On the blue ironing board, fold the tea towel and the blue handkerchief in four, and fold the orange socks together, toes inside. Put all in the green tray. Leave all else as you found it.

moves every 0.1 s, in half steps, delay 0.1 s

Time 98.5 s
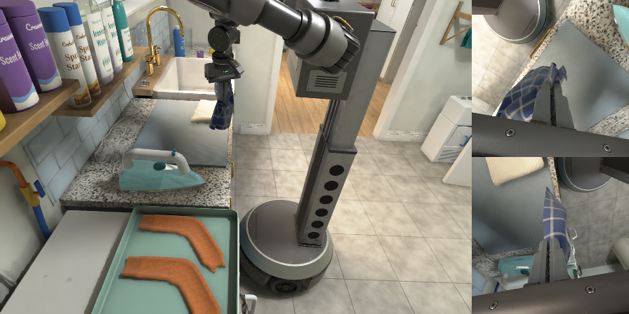C537 R495595522500597477600500499002e499514601 L495610477501599516407507464003e491515411

R448464480530500499500 L448540549545534511500
R450466482530500499500e515448395 L450538551543532515500
R451468485530500501500e528440390 L450536549542530517500
R459472487524500503500e529452405 L457532540536526516500
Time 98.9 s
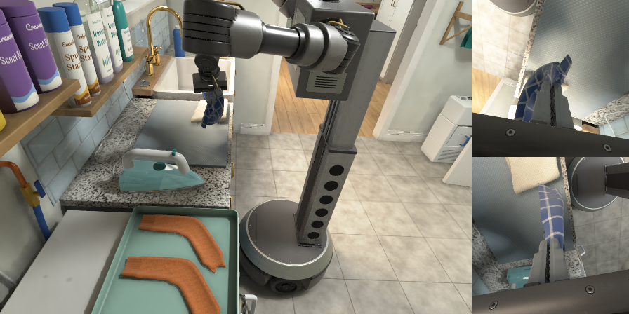C537 R485588518501600498600499499002e500504581 L485618487501590544401507489003e490534399

R469478489518500502500 L469524529529520513518
R485490494510500501500 L484514516517510508500
R494496501 L493506507508504503537
L500502502
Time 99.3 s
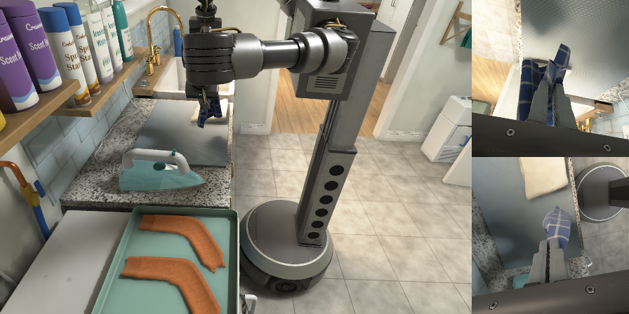C537 R479584516500600509600500499002e504497566 L479622491501581559400500501016e491546394

L500500496
L502494478
L500490460e524490464
L499494450506498501500e536500450
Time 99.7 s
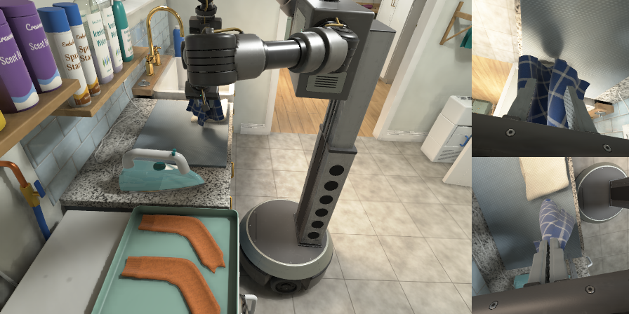C537 R479584517500600509600500499002e504497566 L479622489501581559400500502040e493547391

L499506450512500499504e543518440
L501520456518500500500e547536441
L500530466520500500500e542542448
L498522480514500500500e526530469
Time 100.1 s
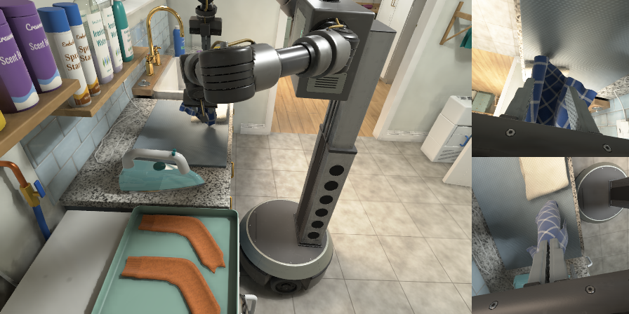C537 R479584516500600509600500499002e504498566 L479624479501575566400500501044e501550380

hold
hold
hold
hold
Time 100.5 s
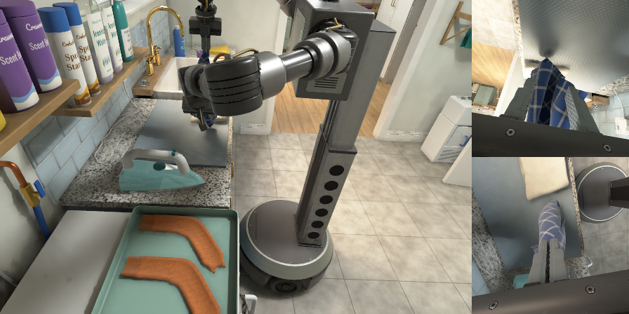C537 R479584516500600509600500499002e504498566 L479626478501572569400500502044e504554377

hold
hold
hold
hold
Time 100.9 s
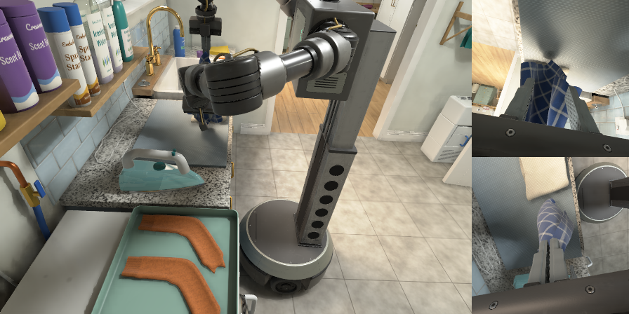C537 R479584516500600509600500499002e504498566 L479626478501572569400500502044e504554377

hold
hold
hold
hold
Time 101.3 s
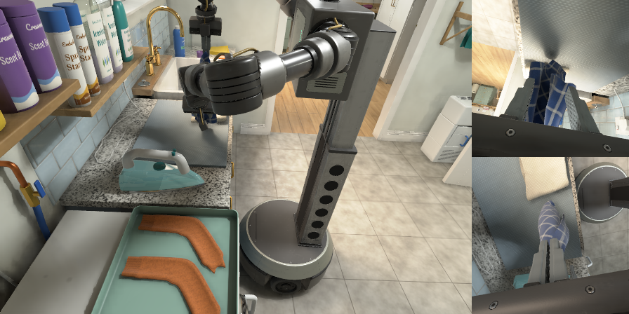C537 R479584517500600509600500499002e504498566 L479626478501572569400500502044e504554377

hold
hold
hold
hold
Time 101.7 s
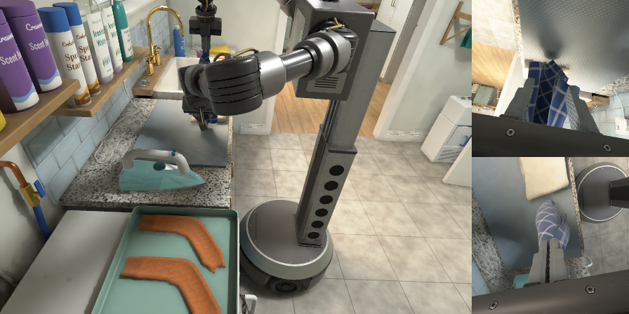C537 R479584516500600509600500499002e504498566 L479626478501572569400500502044e504554377

hold
hold
hold
hold
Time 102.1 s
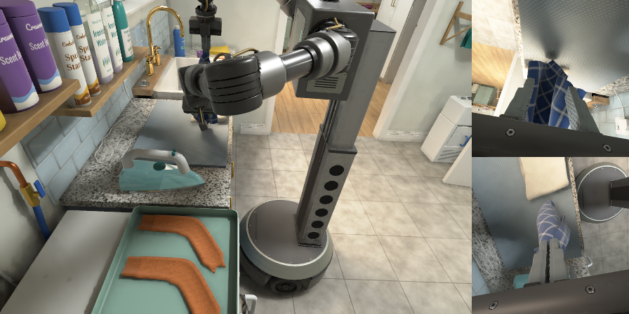C537 R479584516500600509600500499002e504498566 L479626478501572569400500502044e504554377

hold
hold
hold
hold
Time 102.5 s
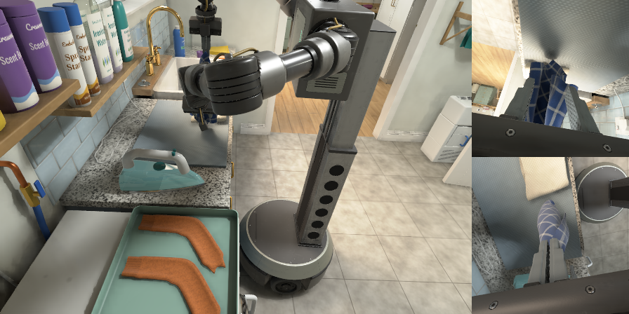C537 R479584516500600509600500499002e504498566 L479626478501572569400500502044e504554377

hold
hold
hold
hold
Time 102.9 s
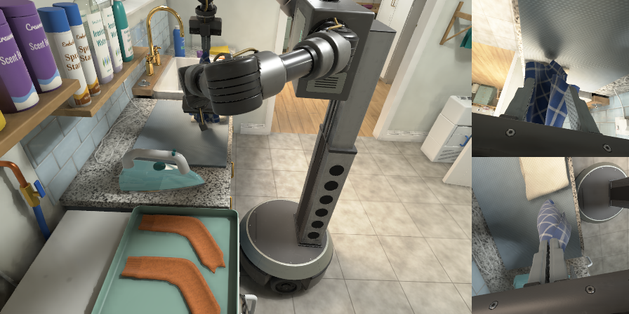C537 R479584516500600509600500499002e504498566 L479626478501572569400500502044e504554377

hold
hold
hold
hold
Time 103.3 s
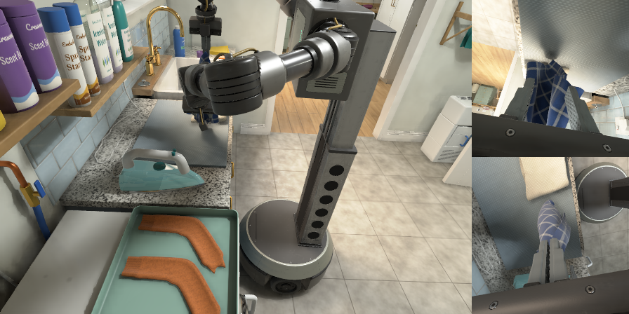C537 R479584516500600509600500499002e504498566 L479626478501572569400500502044e504554377

hold
hold
hold
hold
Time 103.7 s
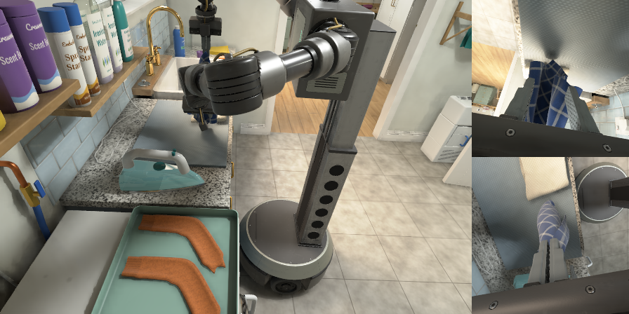C537 R479584516500600509600500499002e504498566 L479626478501572569400500502044e504554377

hold
hold
hold
hold
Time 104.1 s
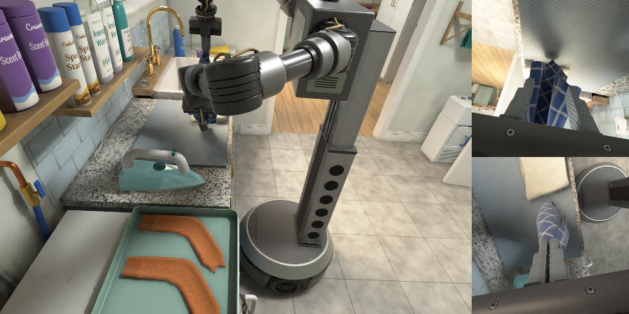C537 R479584516500600509600500499002e504498566 L479626478501572569400500502044e504554377

hold
hold
hold
hold
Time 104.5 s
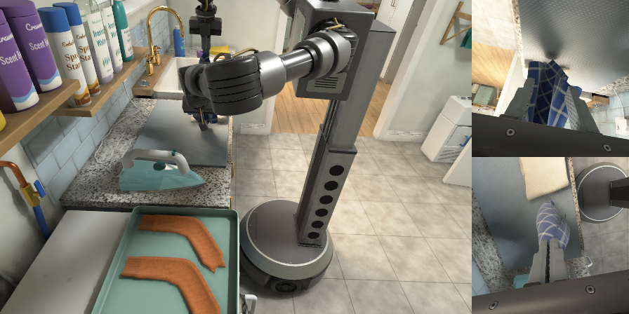C537 R479584516500600509600500499002e504498566 L479626478501572569400500502044e504554377

hold
hold
hold
hold
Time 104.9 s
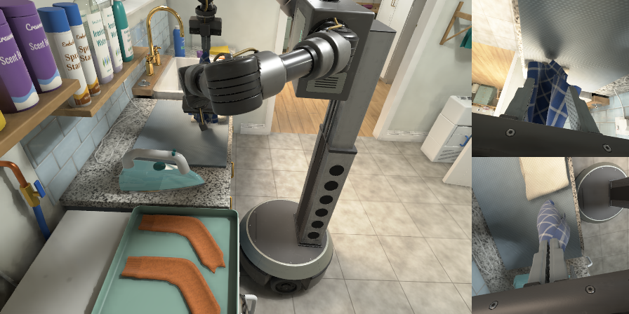C537 R479584516500600509600500499002e504498566 L479626478501572569400500502044e504554377

hold
hold
hold
hold
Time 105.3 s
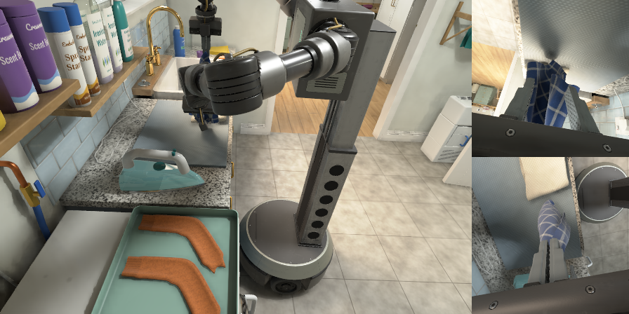C537 R479584516500600509600500499002e504498566 L479626478501572569400500502044e504554377

hold
hold
hold
hold
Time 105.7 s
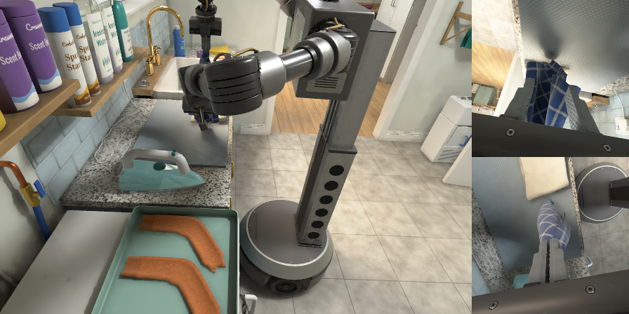C537 R479584516500600509600500499002e504498566 L479626478501572569400500502044e504554377

hold
hold
hold
hold
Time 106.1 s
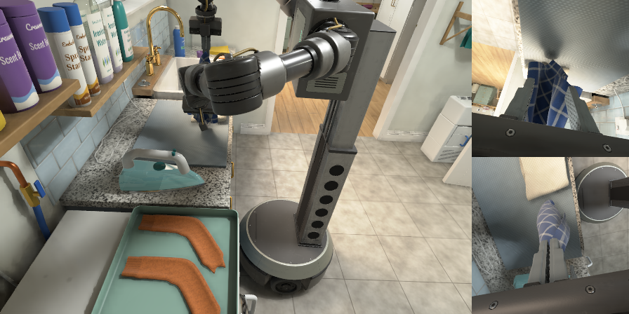C537 R479584516500600509600500499002e504498566 L479626478501572569400500502044e504554377

hold
hold
hold
L477496512498520500500
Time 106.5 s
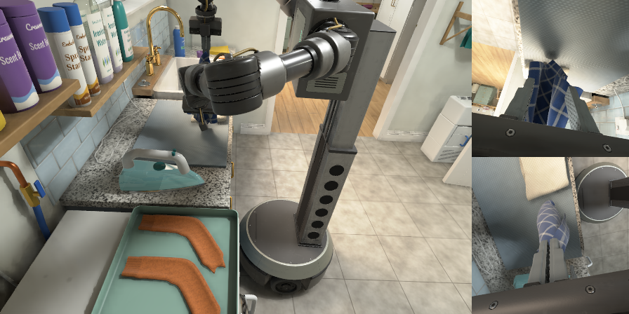C537 R479584516500600509600500499002e504498566 L479626478501572569400500502044e504554377

L449494521496544500500
L426490532498564500500
L419490537502570498496
L433498543506560497500
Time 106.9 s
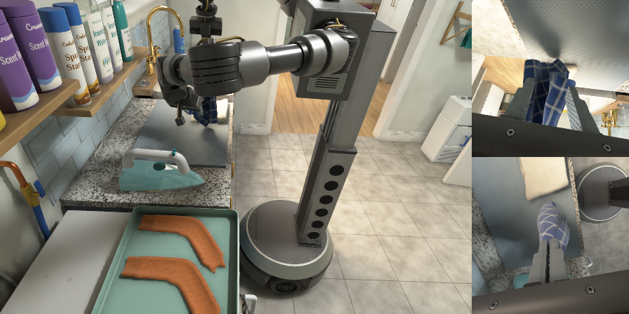C537 R480584516499600509600501499002e504497566 L469624482523573565406501533044e495550388

L457510546508546497500
L491526541506526499500
L514534536
L523536533
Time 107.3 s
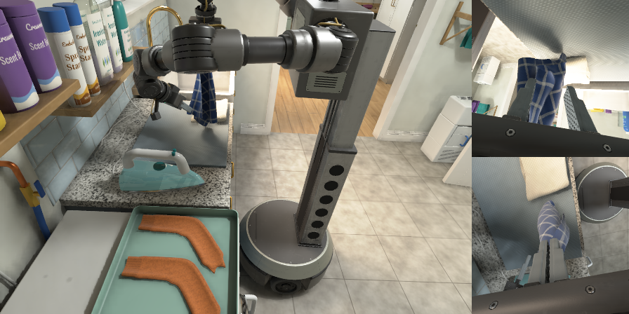C537 R479584517500600509600500499002e504497566 L461627491542569559419500558040e482549412

L521532528e497516512
L512520519e497508508
hold
hold
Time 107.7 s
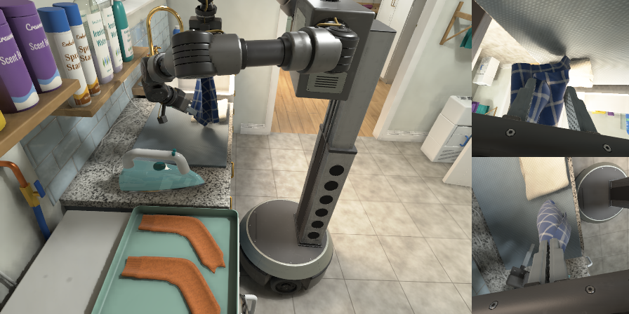C537 R479584516500600509600500499002e504497566 L465633496542569559419500558040e481553415

hold
hold
hold
hold
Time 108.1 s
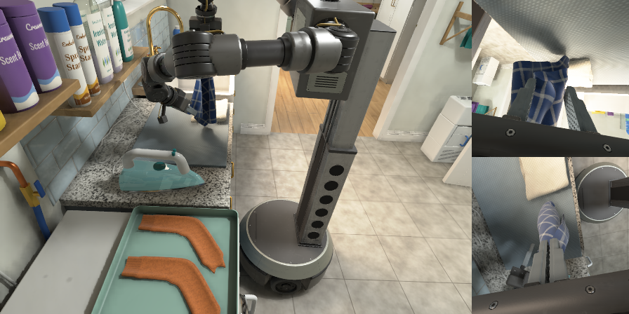C537 R479584516500600509600500499002e504497566 L465633495542569559419500558040e481553415

hold
hold
L502500500500500500460
hold
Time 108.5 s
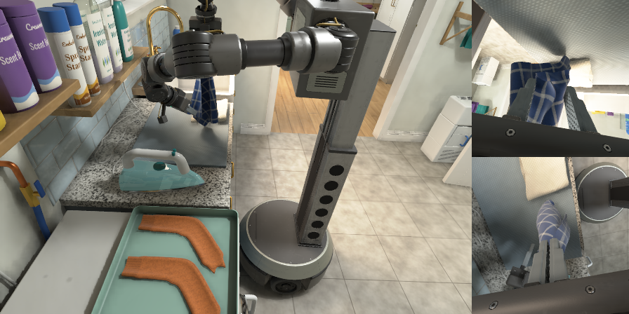C537 R479584517500600509600500499002e504497566 L465633496542569559419500558040e481553415

L500500500
hold
hold
hold
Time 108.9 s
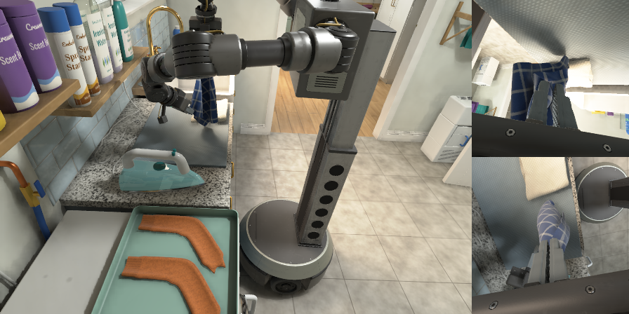C537 R479584516500600509600500499002e504497566 L465633496542569559418500558002e481553415

hold
hold
hold
hold
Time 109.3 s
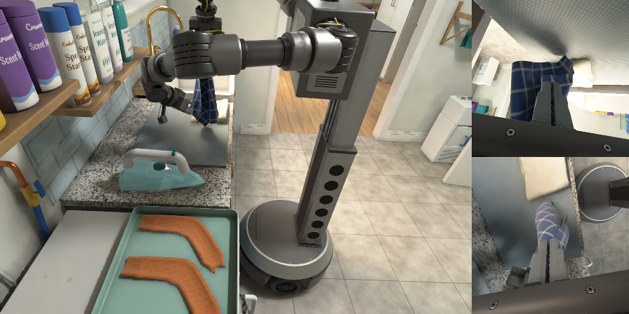C537 R479584516500600509600500499002e504497566 L465633496542569559418500558002e481553415

hold
hold
hold
hold
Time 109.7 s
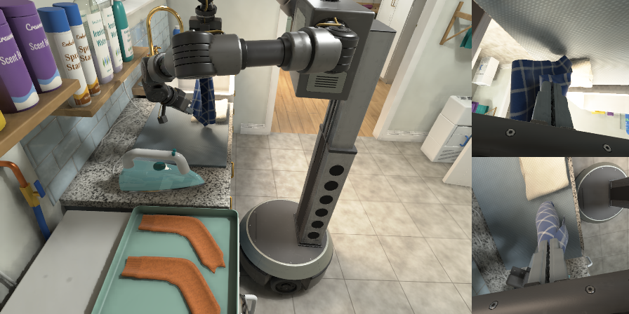C537 R479584517500600509600500499002e504497566 L465633496542569559418500558002e481553415

hold
hold
hold
hold
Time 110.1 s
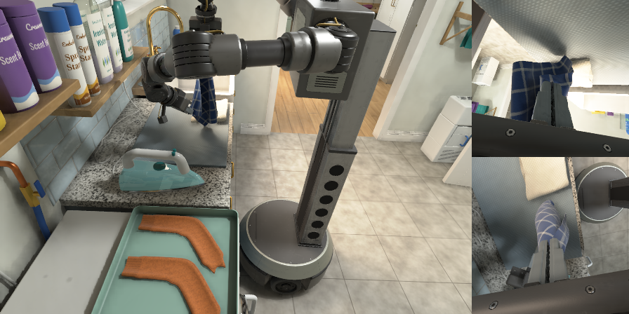C537 R479584517500600509600500499002e504497566 L465633496542569559418500558002e481553415

hold
hold
hold
hold
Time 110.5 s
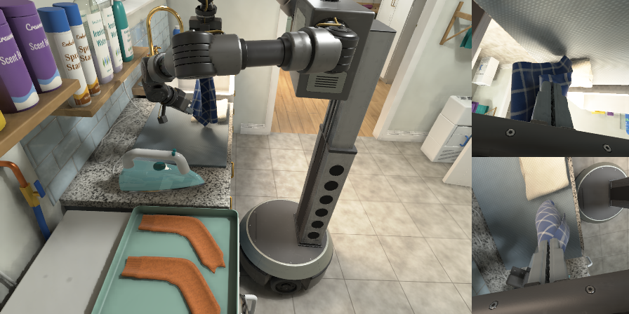C537 R479584516500600509600500499002e504497566 L465633496542569559418500558002e481553415

hold
hold
hold
hold
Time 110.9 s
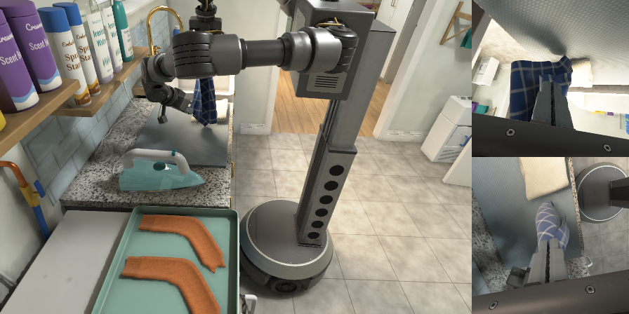C537 R479584517500600509600500499002e504497566 L465633496542569559418500558002e481553415

hold
hold
hold
hold
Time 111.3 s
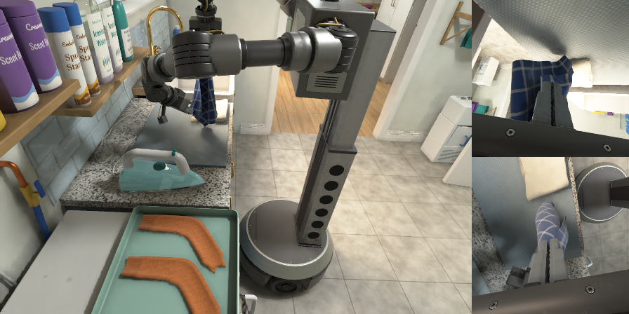C537 R479584517500600509600500499002e504497566 L465633496542569559418500558002e481553415

hold
hold
hold
hold
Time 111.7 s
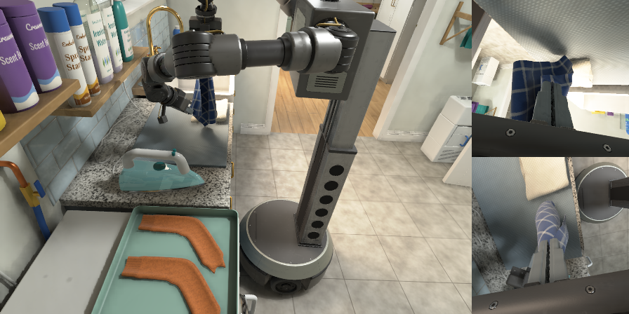C537 R479584517500600509600500499002e504497566 L465633496542569559418500558002e481553415

hold
hold
hold
hold
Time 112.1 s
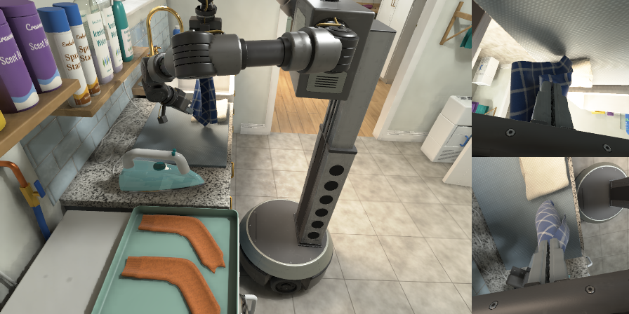C537 R479584517500600509600500499002e504497566 L465633496542569559418500558002e481553415

hold
R510504503498500500500 L515486490492496501500
R517510506494500499500 L531470477481490504500
R527518511490500501500 L544454465473482505500
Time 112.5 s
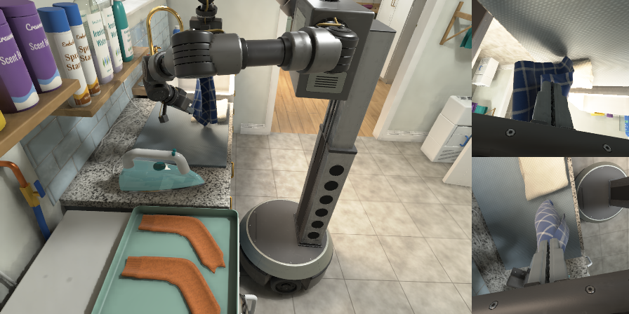C537 R480585517500600508600500499002e504498567 L466631494540572557417502556002e482552414

R535520512488500501500 L553448459471478505500
R537520514488500499500 L557444456469476507500
R535520512488500499500 L559442456469476507500
R533522512488500499500 L557442454469474509500e532426467
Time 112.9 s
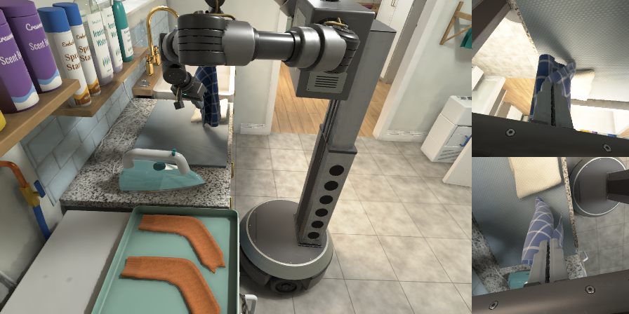C537 R487589519500600500600500499002e502500576 L477621486528584547409507542002e487541403

R535522512486500498500 L557444456469474509500
R535522514486500500500 L557444456471472509500
R535522514488500501500 L557442458473472511500
R535522512488500499500 L557442456473472511500
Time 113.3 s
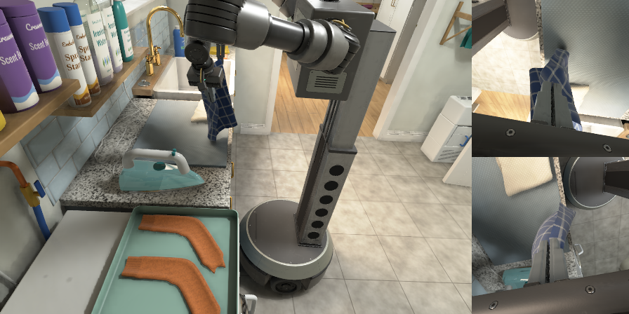C537 R494594522499600491600500499002e500505586 L488609477514593533403507522002e493527397

R533520510488500499500 L555446456475474511500
R527518509490500499500e501512530 L544458463479478508500
R519512508494500499500e502506520 L531470475485484504500
R510506505496500500500 L517484488492492501500
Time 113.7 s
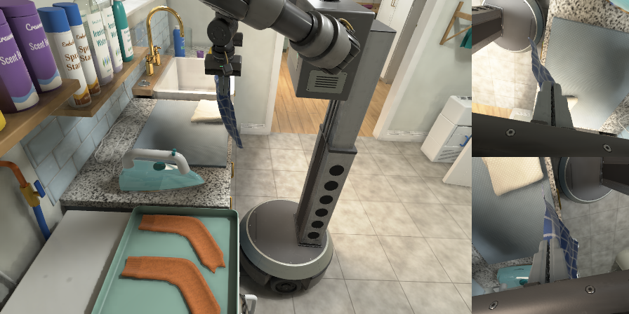C537 R500598524500599484600500499002e499509593 L498600469502598519400501504002e500514396

L507494495
hold
R500500498 L498500500
hold
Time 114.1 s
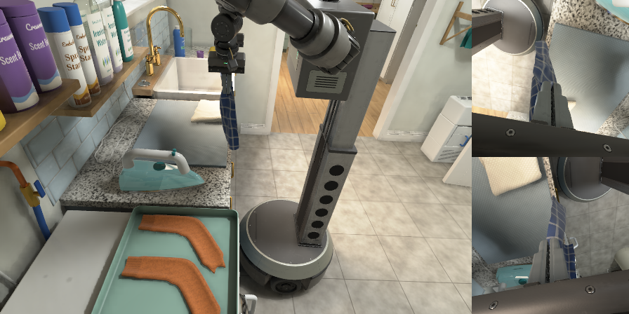C537 R500598524500598482600500499002e499509595 L500598468502599517400501502002e501511397

R502500500
hold
L500500502
L500500502
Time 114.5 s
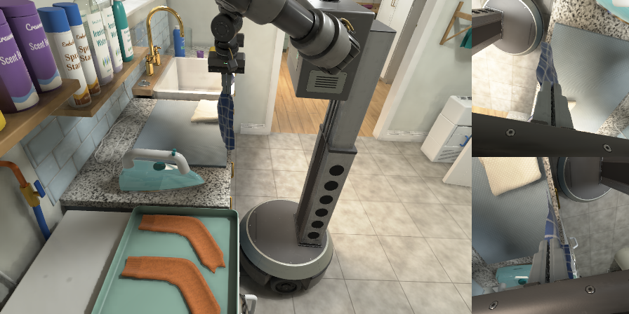C537 R500598524500598482600500499002e499509595 L500598468502599517400501502002e501511397

hold
hold
hold
hold
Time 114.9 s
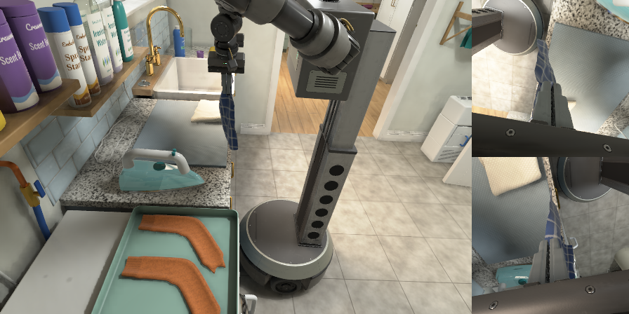C537 R500598524500598482600500499002e499509595 L500598468502599517400501502002e501511397

hold
hold
hold
hold
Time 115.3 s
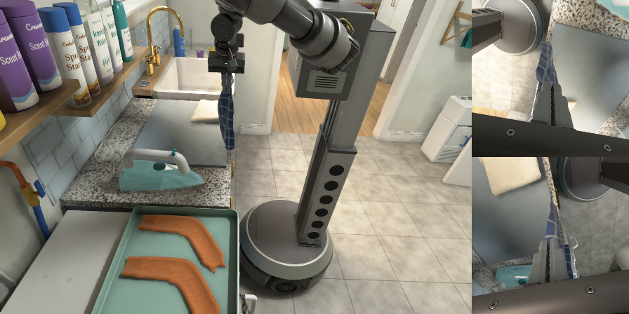C537 R500598524500598482600500499002e499509595 L500598468502599517400501502002e501511397

hold
hold
hold
hold
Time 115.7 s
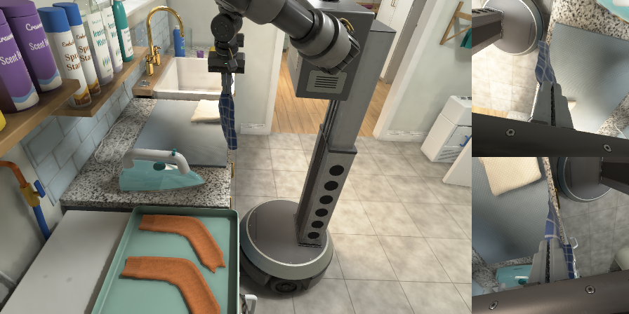C537 R500598524500598482600500499002e499509595 L500598468502599517400501502002e501511397

hold
hold
hold
hold
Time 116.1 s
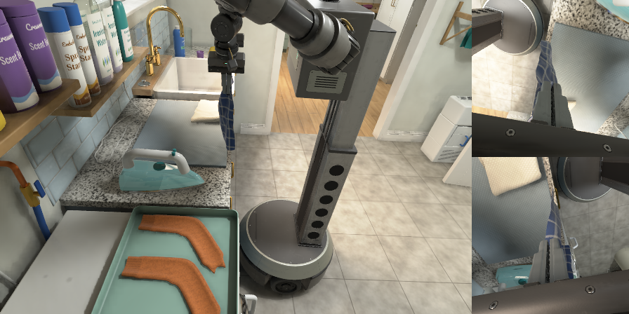C537 R500598524500598482600500499002e499509595 L500598468502599517400501502002e501511397

hold
hold
hold
hold
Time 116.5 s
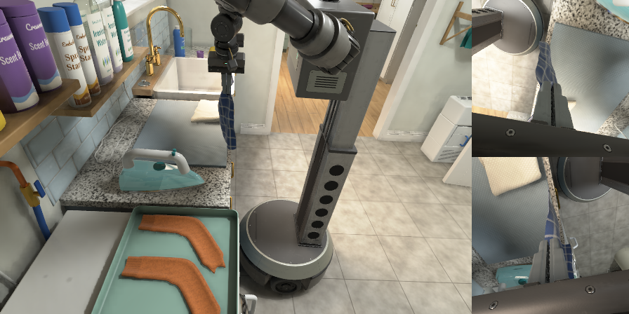C537 R500598524500598482600500499002e499509595 L500598468502599517400501502002e501511397

hold
hold
hold
hold
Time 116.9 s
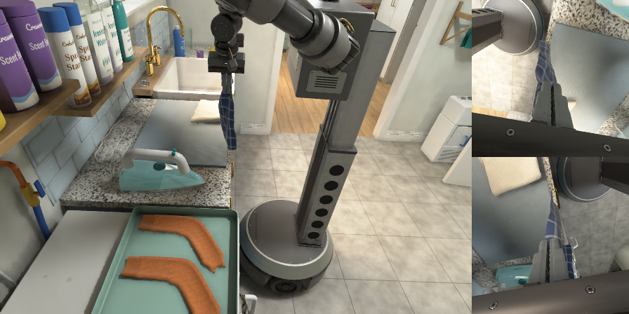C537 R500598524500598482600500499002e499509595 L500598468502599517400501502002e501511397

hold
hold
hold
hold
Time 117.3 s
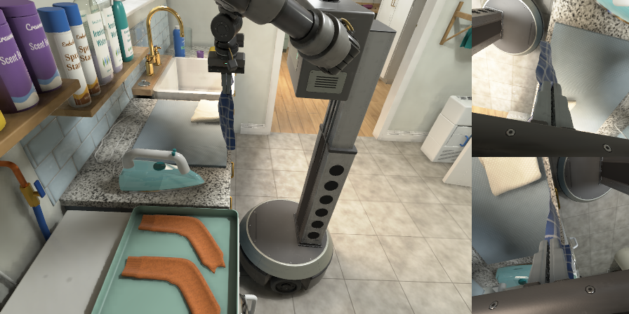C537 R500598524500598482600500499002e499509595 L500598468502599517400501502002e501511397

hold
R502522504 L502520498500498498500
R499546506 L501544494498498498500
R481564506500500502500 L483562494498500500500e473538511
